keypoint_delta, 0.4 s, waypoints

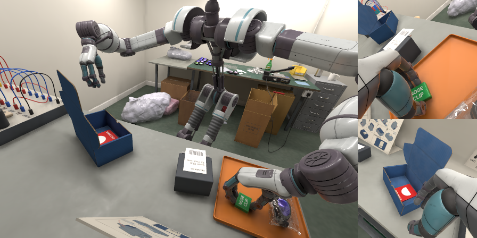R -361 286 768, 26 97 -3, -8 -1 -100, 40, tips 22 28 154, 29 88 155, 6 88 155. L 251 467 309, 0 100 0, 84 0 -54, 37, tips 22 -30 153, 30 -87 154, 6 -88 154. Base. Camera 491, 5 51 86, 100 -9 0

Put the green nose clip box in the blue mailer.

R500500500500500504499500495t500500500 L498446501488500508513500492t501487498i500508499m500506499 B500500500
